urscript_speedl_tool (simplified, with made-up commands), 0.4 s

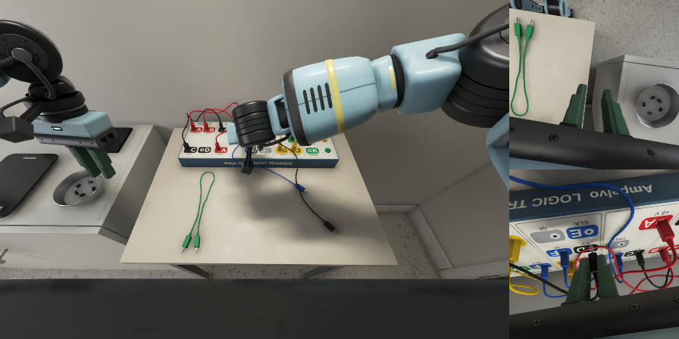R -18 374 393, -8 76 65, -99 1 -14, 11. L -320 303 216, -3 96 -28, -99 0 10, 22. Base. Head 0 54. Camera 1264, 0 81 59, 100 0 0

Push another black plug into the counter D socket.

right: speedl(in_tool([-0.017, -0.006, 0.035, 0.00, 0.00, 0.00]), a=5)
right: rq_move(255)
left: speedl(in_tool([0.000, 0.000, 0.000, 0.00, 0.00, 0.00]), a=5)
left: rq_move(205)
set_base([0.000, 0.000, 0.000])
set_head([0.00, 0.00])
